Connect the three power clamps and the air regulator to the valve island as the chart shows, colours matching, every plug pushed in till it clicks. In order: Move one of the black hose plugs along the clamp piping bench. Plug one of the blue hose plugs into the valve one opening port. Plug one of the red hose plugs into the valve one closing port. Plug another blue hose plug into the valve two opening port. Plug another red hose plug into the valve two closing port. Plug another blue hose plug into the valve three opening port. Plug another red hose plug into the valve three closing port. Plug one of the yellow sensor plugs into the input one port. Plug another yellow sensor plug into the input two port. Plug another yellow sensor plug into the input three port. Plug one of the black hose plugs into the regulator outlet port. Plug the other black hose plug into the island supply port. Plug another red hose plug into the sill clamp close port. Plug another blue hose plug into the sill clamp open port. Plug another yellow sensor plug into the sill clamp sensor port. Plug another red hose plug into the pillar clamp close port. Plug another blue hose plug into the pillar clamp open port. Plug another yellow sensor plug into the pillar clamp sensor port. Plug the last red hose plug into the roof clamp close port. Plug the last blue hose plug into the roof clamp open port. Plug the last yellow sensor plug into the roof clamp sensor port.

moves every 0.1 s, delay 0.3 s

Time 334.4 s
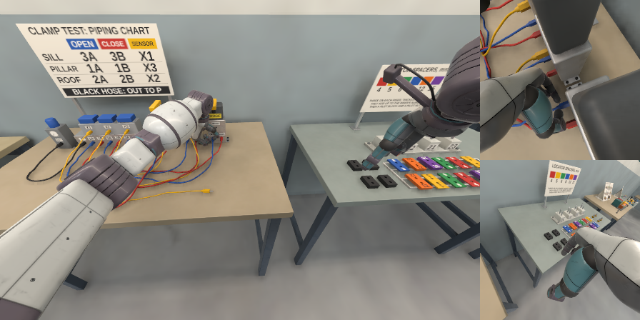C540 R589571335482598513583508555060t522503653i521613654m509554592e668538246 L463626437553581527582444507011t522464633i526421636m509445582e415578319 E496540

L498490449500504500500m500501505e463513476
L498490453501508501500t501499500e466509478
L497489461503512503500
L497491467504516504500
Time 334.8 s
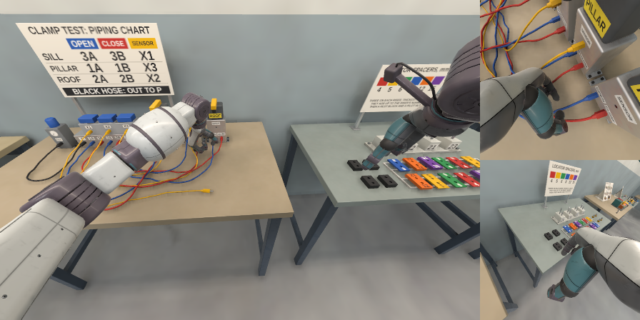C540 R589570335482598513583508556060t522503653i521613654m509554592e668537246 L462622417553580528582444507014t523466633i526418635m509446591e399585310 E496540

L497490473505518504500
L496492475505518504500
L495492477505518504500
L494492478506518504500e474493482
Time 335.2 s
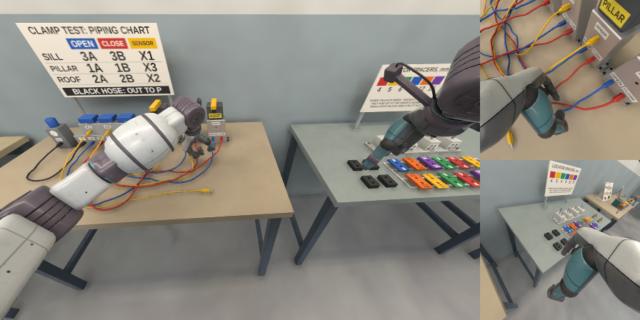C540 R589570335482598513583508555060t522503653i521613654m509554592e668538246 L461618402553582523585448488013t524466633i526418635m509446592e386588302 E496540

L494492479506517504500e474492482
L494492480506517504500
L494492480506517504500
L493492481506518504500
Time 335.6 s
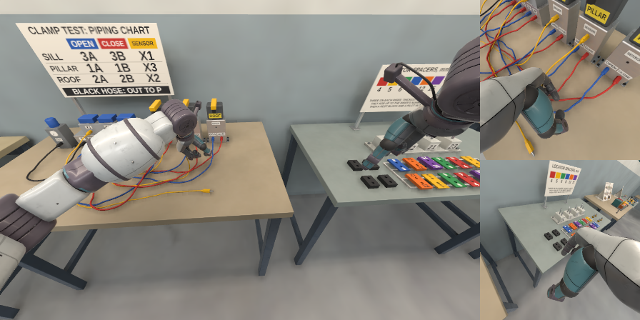C540 R589570335482598513583507555060t522503653i521613654m509554592e668538246 L459615392552584517582456462013t524466633i526418635m509446593e375586295 E496540

L492493481506518504500
L492494481506517504500
L492494482506517504500
L492495482506517503500e478490477
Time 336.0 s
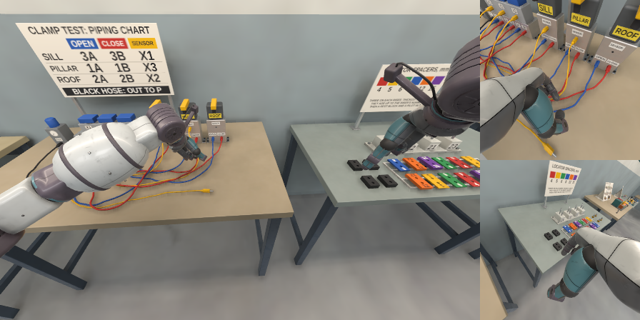C540 R589570335482598513583507555060t522503653i521613654m509554592e668537246 L456611384550586512572466440013t524466633i526418635m509446593e366583287 E496540

L491495482506517503500
L489496482506517504500
L488497481506517504500
L489499481506518504500
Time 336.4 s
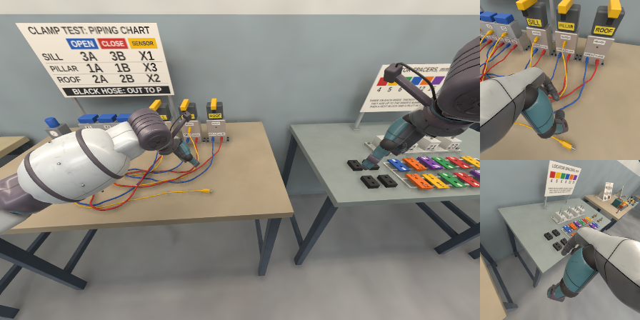C540 R589570335482598513583507555060t522503653i521613654m509554592e668538246 L452609376547588508557477421013t524466633i526418635m509446593e357581278 E496540

L491504482506518504500
L494511483507517504500
L500517486507517503500
L507521490506517503500e494501487
